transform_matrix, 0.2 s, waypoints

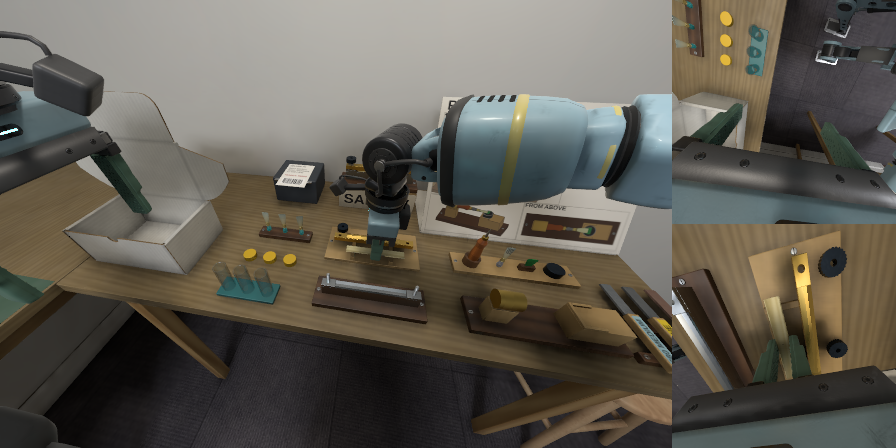R 561 -19 34, 1 0 -100, 100 -1 1, 17. L 360 287 219, 0 -1 -100, -100 1 0, 110. Base. Camera 242 13 382, 74 12 -67, 16 -99 0
right matrix: 0.007 1.000 0.008 0.561 1.000 -0.007 0.001 -0.019 0.001 0.008 -1.000 0.034; gripper: 0.017
left matrix: -0.010 -1.000 -0.005 0.360 -1.000 0.010 -0.010 0.287 0.010 0.005 -1.000 0.219; gripper: 0.110
base: 0.000 0.000 0.000

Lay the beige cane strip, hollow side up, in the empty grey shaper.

right matrix: 0.006 1.000 0.007 0.546 1.000 -0.006 0.000 -0.018 0.000 0.007 -1.000 0.052; gripper: 0.014
left matrix: -0.010 -1.000 -0.004 0.360 -1.000 0.010 -0.010 0.287 0.010 0.004 -1.000 0.219
